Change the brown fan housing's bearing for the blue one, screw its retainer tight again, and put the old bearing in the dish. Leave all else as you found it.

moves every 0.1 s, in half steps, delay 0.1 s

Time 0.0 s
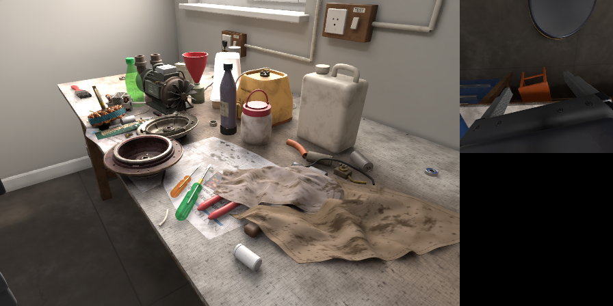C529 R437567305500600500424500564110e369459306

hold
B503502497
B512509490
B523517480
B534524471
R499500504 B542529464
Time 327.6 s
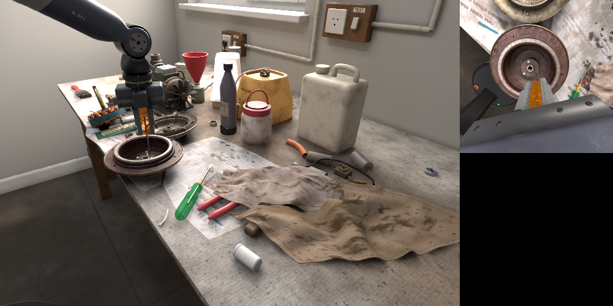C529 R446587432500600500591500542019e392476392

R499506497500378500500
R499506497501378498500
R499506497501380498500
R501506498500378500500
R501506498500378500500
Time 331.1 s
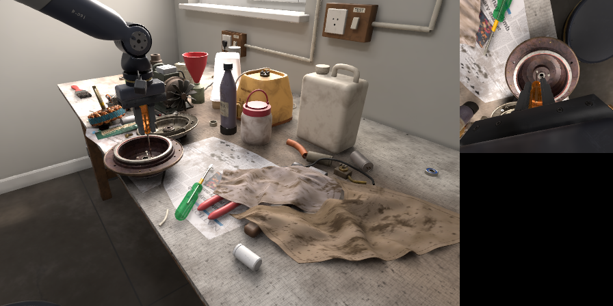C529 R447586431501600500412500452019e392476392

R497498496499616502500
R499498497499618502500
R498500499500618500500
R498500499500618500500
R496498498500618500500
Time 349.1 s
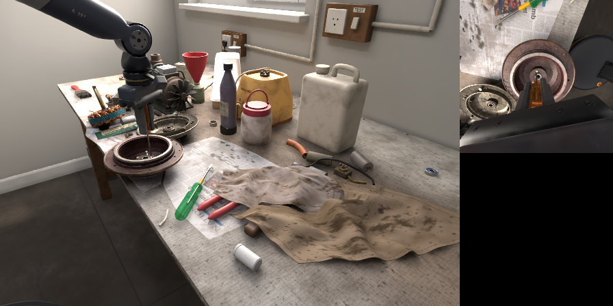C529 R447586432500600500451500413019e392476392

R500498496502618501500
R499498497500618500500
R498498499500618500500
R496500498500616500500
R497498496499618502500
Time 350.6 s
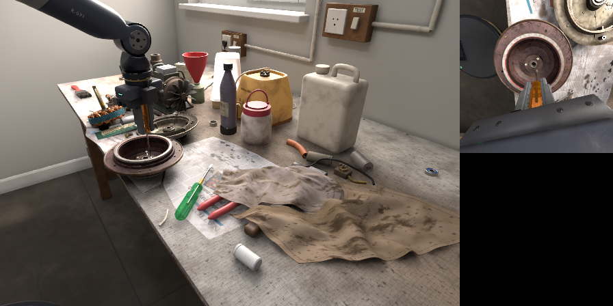C529 R446586432500600500567500574019e392475391

R500498500500618500500
R500500500500620500500
R500500500500620500500
R501498498500616500500
R501498498500610500500
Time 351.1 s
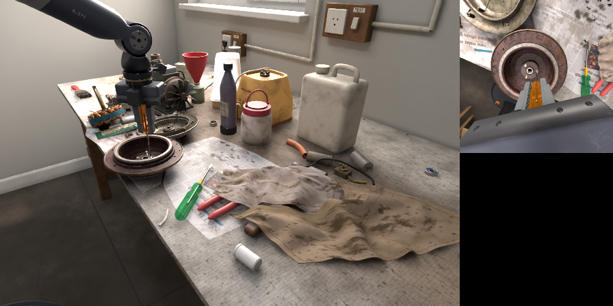C529 R446586432500600500592500462019e392476392

R499504497500568500500
R498510499500516500500
R498506499501454498500
R499506497501406498500
R499506497500384500500
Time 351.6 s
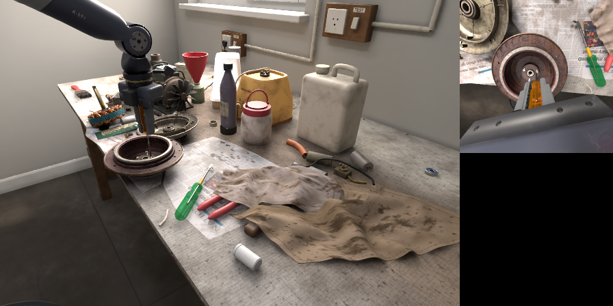C529 R446586432500600500594500466019e392476392

R499506497500380500500
R499506497501378498500
R499506497501380498500
R499506497501380498500
R499506497500378500500
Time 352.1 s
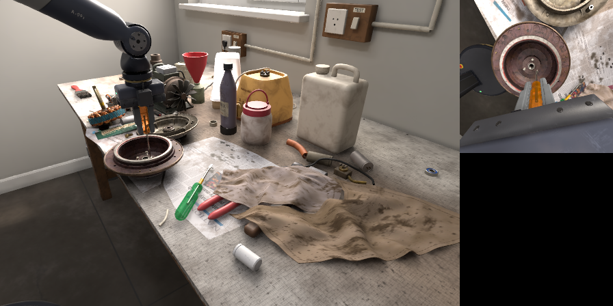C529 R446586432500600500579500562019e392476392

R499506497500380500500
R501506498500380500500
R501506498501380498500
R501506498501380498500
R501506498500378500500
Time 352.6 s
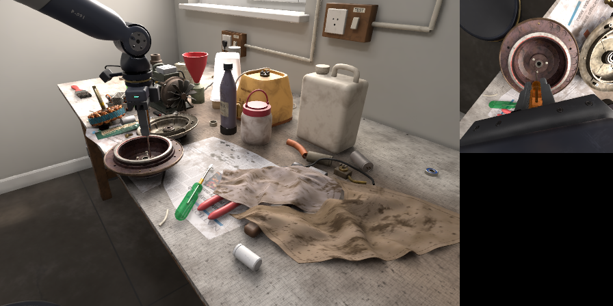C529 R446586431500600500468500595019e392476392

R501506498500378500500
R501506498500380500500
R500506500500380500500
R500506500500378500500
R500506500500378500500
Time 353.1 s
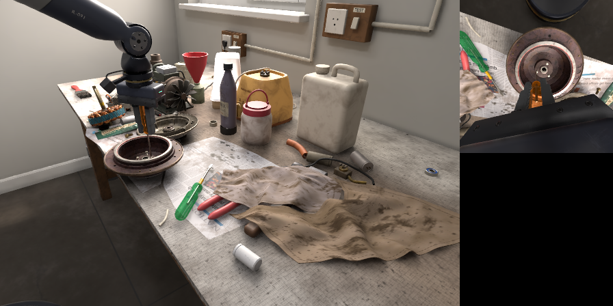C529 R447586431500600500403500523019e392476392

R498506499502380501500
R498506499502380501500
R498506499500380500500
R498506499500380500500
R498504499500380500500
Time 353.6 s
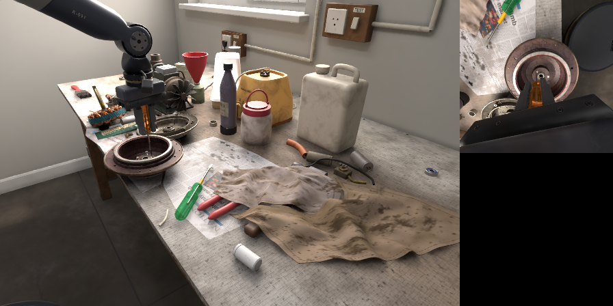C529 R447586432500600500446501416019e393476392

R496504498500380500500
R496504500500378500500
R496504498500388500500
R496504498500430500500
hold
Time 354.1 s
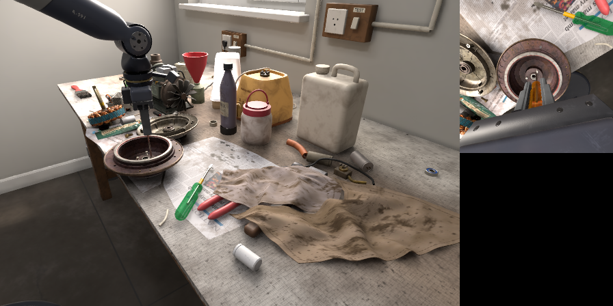C529 R447586432500600501538501407019e392476392

hold
hold
R499498497
R499494497499504502500
R499494497500544500500
R499496497500588500500
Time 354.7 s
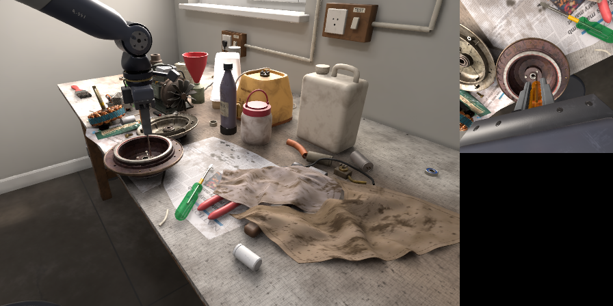C529 R447586432500600500534500406019e392476392

R499498497500606500500
R501498498500610500500
R499498497500610500500
R499498497500610500500
R499498497500610500500
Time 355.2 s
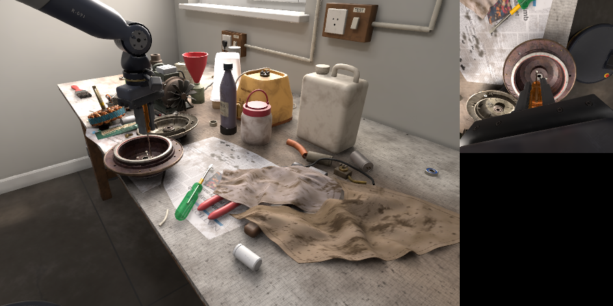C529 R447585431500600500431500428019e392476391

R499498497500610500500
R497498496500612500500
R497500496502604501500
R499504497502564501500
R499508497500514500500
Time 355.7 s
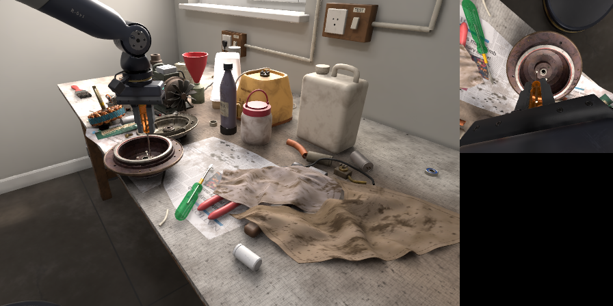C529 R446586431500600500400500509019e392476391

R500506500500458500500
R500506500500412500500
R500506500500392500500
R498506499500388500500
R498506499500388500500
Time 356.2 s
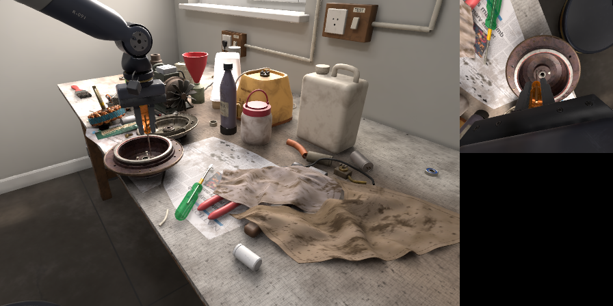C529 R447586431500600500414500449019e393476392

R498506499500388500500
R498506499500386500500
R498506499500386500500
R498506499500388500500
R498506499500396500500
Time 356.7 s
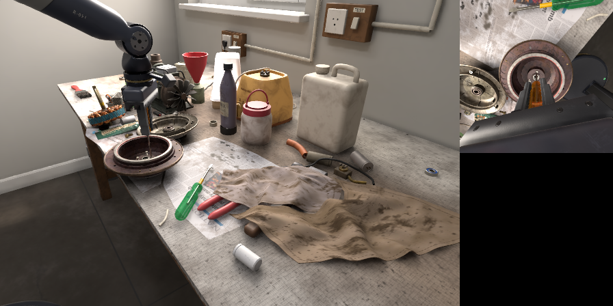C529 R447586432500600500512500401019e393476392

R498506499500434500500
R498506499500474500500
hold
hold
R498502499
R499496497502506501500
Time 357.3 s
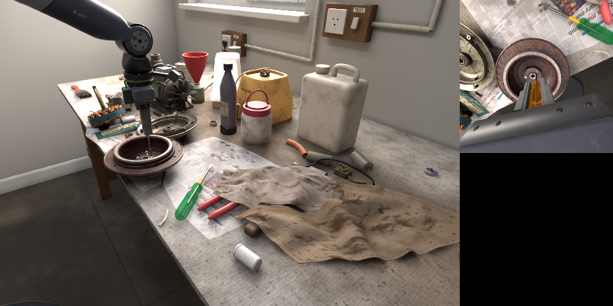C529 R447586432500600500540500408019e393476392

R499490497502546501500
R499484497500588500500
R499474497498608499500
R499466497500612500500
R499462497500612500500
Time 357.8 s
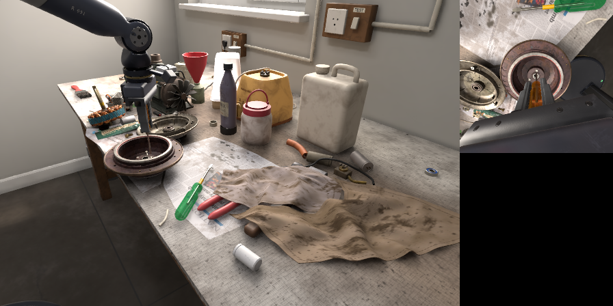C529 R447583432500600500485500401019e391475391

R499462497500612500500
R497464496500612500500
R497470496500612500500
R499480497499612502500
R499490497500612500500
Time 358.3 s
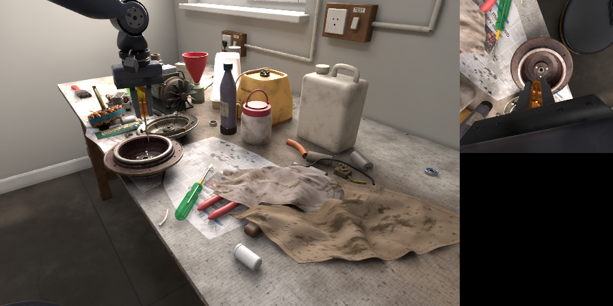C529 R446573431500600500403500475019e388471388

R497496496500610500500
R496498498500610500500
R498498499502612501500
R498500499502612501500
R499498497500612500500
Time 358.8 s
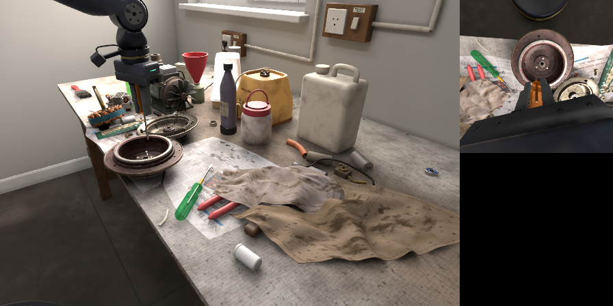C529 R446573431500600500431500572019e388470388

R498498499500614500500
R498498499500614500500
R498498499500612500500
R498498499500610500500
R498498499502612501500
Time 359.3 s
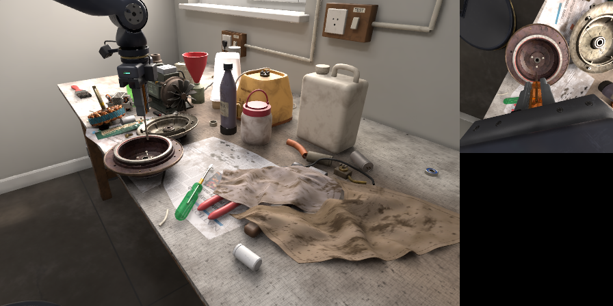C529 R446572431500600500529500596019e387470388

R498500499502614501500
R500498500500614500500
R500498500500612500500
R500498500500604500500
R499500497500564500500
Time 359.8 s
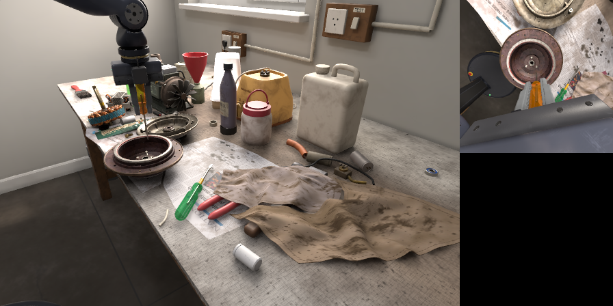C529 R446572432500600500595500530019e388471388

R499498497500522500500
R499498497500504500500
hold
hold
R501500487506512496500
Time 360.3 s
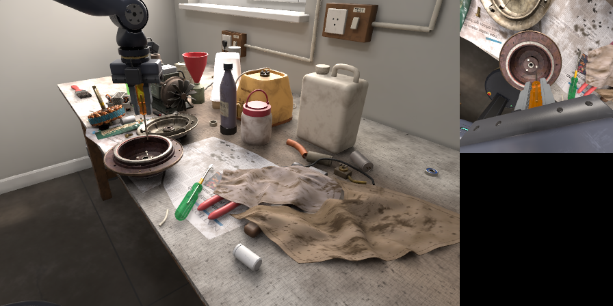C529 R446573432500600500600500502019e388471388

R505502476515524492500
R508502464523536489500
R511502459526544486500
R514504451529548485500
R515504449531548486500
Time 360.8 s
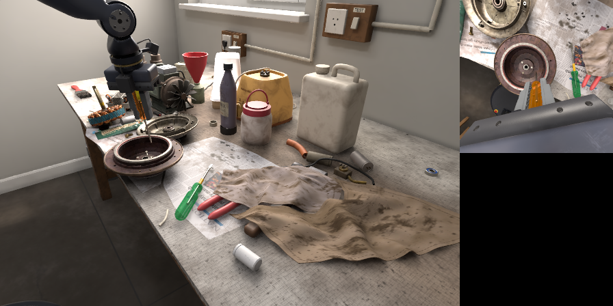C529 R448574425510598514597494475019e385465381

R515504449532550484500
R514504451530550483500
R513506453529544485500
R513508458527538484500
R511510467520528485500
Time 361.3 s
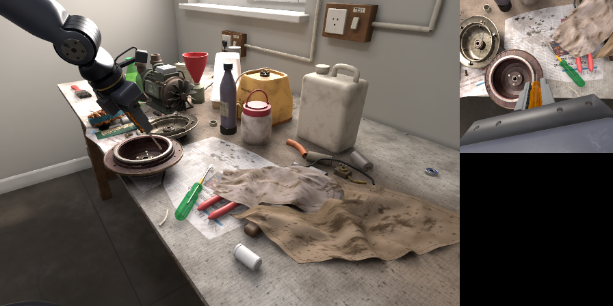C529 R453576411537587534572496431019e381460370

R507508479514516489500
R505508489511508492500
R504508491508506493500
R503508493507506494500
R503506493507504494500
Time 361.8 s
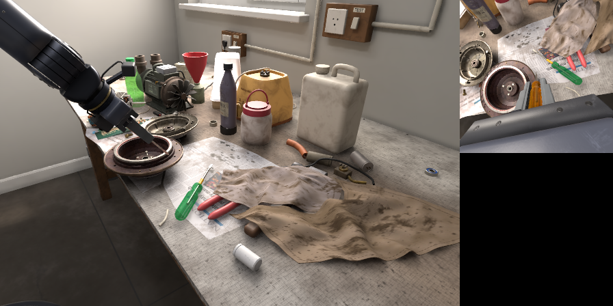C529 R455578406549579537562498422019e383461369

R503508493508504493500
R504510491510504489500
R509514491513504486500
R512522488516504481500
R517534483522502471500
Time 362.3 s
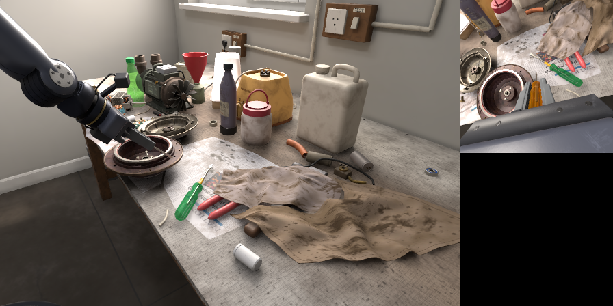C529 R456582404557570543559501419019e390465368

R521546479527502462500
R522552477528502458500
R516556479528502458500
R508560484528500458500
R501560489527500462500
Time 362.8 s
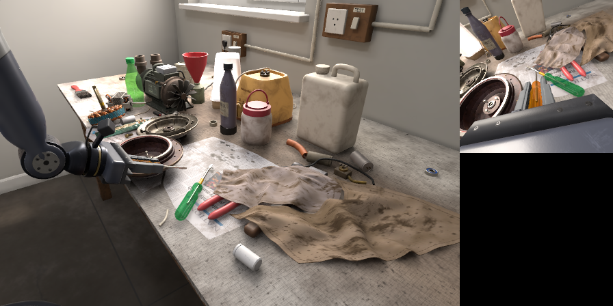C529 R461594399575538554558500419019e413487367

R494558493524500467500
R492554494522500473500
R494544495516498479500
R495534497511498485500
R495522497506500492500
